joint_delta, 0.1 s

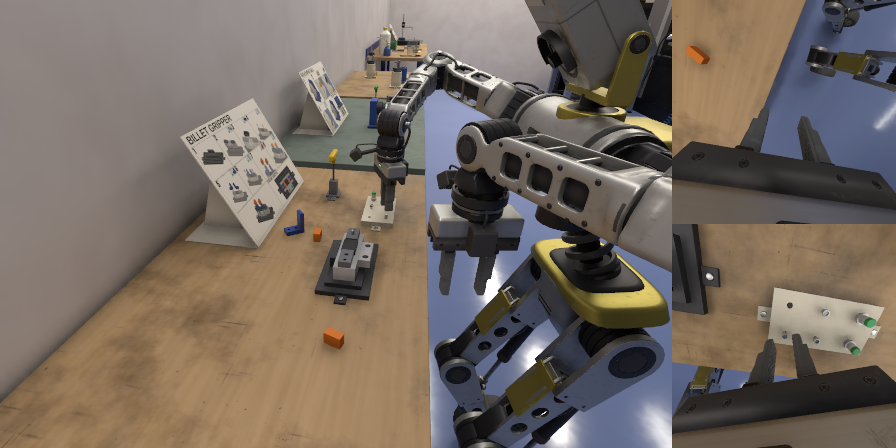R joints 115 59 -125 126 -87 72 50, 350 -234 61, 0 0 -100, 22 -98 0, 23. L joints 121 68 -107 138 -73 90 -21, 289 229 152, 0 0 -100, -100 -1 0, 40. Torso joints 380. Base. Camera 466 697 507, 1 -88 -48, -100 -2 0

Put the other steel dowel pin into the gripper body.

R472500506497479493505500 L503499502498505503500500 T498 B500500500
